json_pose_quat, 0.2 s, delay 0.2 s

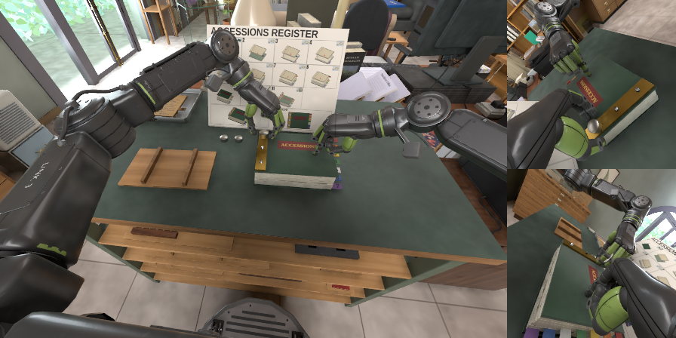R 496 -115 68, 8 35 -93, 20 91 36, 0, tips 21 44 80, 16 53 126, 6 44 75, -10 40 66, -20 34 61. L 549 37 79, -1 0 -100, 14 99 -1, 35, tips 17 -23 124, 24 -73 125, 6 -72 125, -10 -41 60, -22 -40 55. Base. Head 7 49. Camera 99 9 436, 65 8 -75, 12 -99 0
{"right": {"position": [0.496, -0.115, 0.068], "rotation": [0.019, 0.104, 0.978, 0.181], "gripper": 0.000, "thumb": [0.021, 0.044, 0.080], "index": [0.016, 0.053, 0.126], "middle": [0.006, 0.044, 0.075], "ring": [-0.010, 0.040, 0.066], "little": [-0.020, 0.034, 0.061]}, "left": {"position": [0.549, 0.037, 0.079], "rotation": [0.002, -0.069, -0.998, 0.003], "gripper": 0.035, "thumb": [0.017, -0.023, 0.124], "index": [0.024, -0.073, 0.125], "middle": [0.006, -0.072, 0.125], "ring": [-0.010, -0.041, 0.060], "little": [-0.022, -0.040, 0.055]}, "base": [0.000, 0.000, 0.000], "head": [0.120, 0.852]}

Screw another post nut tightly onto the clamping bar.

{"right": {"position": [0.495, -0.116, 0.058], "rotation": [0.016, 0.104, 0.979, 0.172], "index": [0.017, 0.048, 0.125], "middle": [0.006, 0.043, 0.074]}, "left": {"position": [0.549, 0.037, 0.086], "gripper": 0.034, "thumb": [0.015, -0.023, 0.124], "index": [0.024, -0.072, 0.125], "ring": [-0.010, -0.040, 0.065], "little": [-0.021, -0.039, 0.059]}}
